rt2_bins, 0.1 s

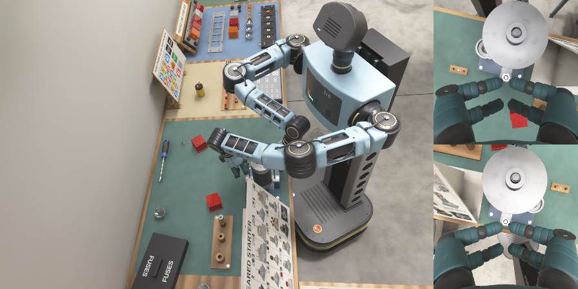R 324 42 957, 30 -9 -95, -30 -95 0, 7, tips 19 -12 109, 19 12 109, -19 11 109, -19 -11 109. L 450 -21 955, -30 9 -95, 30 95 -1, 8, tips 19 12 109, 19 -12 109, -19 -11 109, -19 11 109. Base. Camera 696 677 2124, -14 -59 -80, -89 42 -16

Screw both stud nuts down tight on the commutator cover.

0 128 125 128 126 128 169 255 128 128 128 128 128 128 128 128 128 128 128 128 128 131 128 128 128 169 255 128 128 128 128 128 128 128 128 128 128 128 128 128 128 128
